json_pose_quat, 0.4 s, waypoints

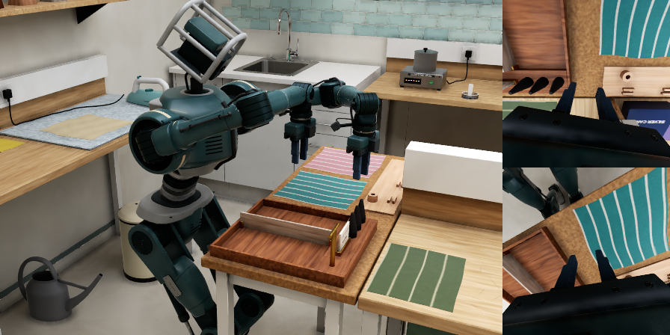R 314 141 1026, 0 0 -100, 12 99 0, 35. L 526 115 1027, -1 0 -100, 13 99 0, 37. Base. Camera 1039 -1363 1642, -48 80 -36, 86 51 0
{"right": {"position": [0.314, 0.141, 1.026], "rotation": [0.002, -0.061, -0.998, 0.002], "gripper": 0.035}, "left": {"position": [0.526, 0.115, 1.027], "rotation": [0.003, -0.063, -0.998, 0.001], "gripper": 0.037}, "base": [0.000, 0.000, 0.000]}

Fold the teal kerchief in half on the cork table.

{"right": {"position": [0.313, 0.141, 1.026]}, "left": {"rotation": [0.003, -0.063, -0.998, 0.002]}, "base": [-0.033, 0.049, 0.150]}
